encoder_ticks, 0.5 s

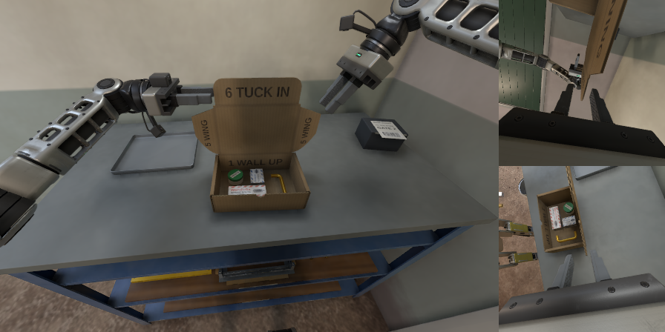R joints 105 48 -92 68 124 -90 -64, 532 -242 222, 2 50 -86, 100 -4 0, 32. L joints 65 29 -48 66 142 -70 107, 550 48 247, -5 -100 0, 100 -5 -2, 32. Torso joints 368. Base. Camera 123 -7 407, 74 -7 -67, -10 -100 0
3243,2589,1005,2819,3454,1027,1323,32,2793,2381,1497,2795,3660,1253,3270,32,368,0,0,2048

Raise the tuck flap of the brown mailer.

3243,2589,1005,2819,3454,1027,1323,32,2785,2356,1505,2809,3635,1279,3222,0,368,0,0,2048
